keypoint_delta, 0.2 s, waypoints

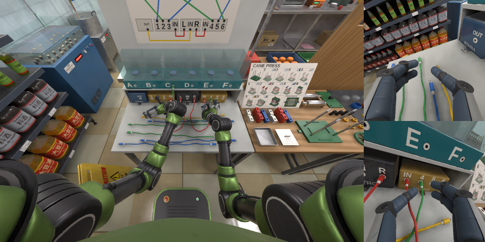R 190 583 549, 26 24 94, 91 -40 -15, 26, tips 0 -22 146, 12 21 147, -12 21 147. L -215 589 474, -91 40 2, 18 37 91, 26, tips 0 22 145, 12 -21 147, -12 -21 147. Base. Head 0 55. Camera 1503, 0 82 57, 100 0 0

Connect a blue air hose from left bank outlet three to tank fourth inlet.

R506487489547504488536509475t500500500i500500500m500500500 L499509500500498496501501504t500500500i500500500m500499500 E499500
